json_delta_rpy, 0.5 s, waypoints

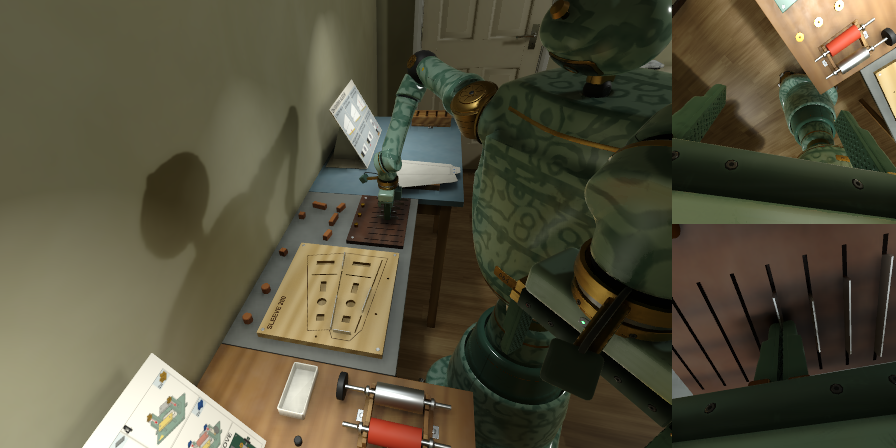R 136 -499 25, -1 0 -100, -64 -77 0, 2. L 450 291 443, 0 0 -100, 0 -100 0, 110. Base. Camera 678 357 762, -30 -74 -60, -90 43 -8

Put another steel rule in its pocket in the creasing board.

{"right": {"position": {"x": 21.8, "y": 20.3, "z": 42.7}, "grip": 0.00}, "left": {"position": {"x": 0.3, "y": 0.2, "z": 0.1}}, "base": {"forward": 0.0, "left": 0.3, "turn_left": 0.0}}
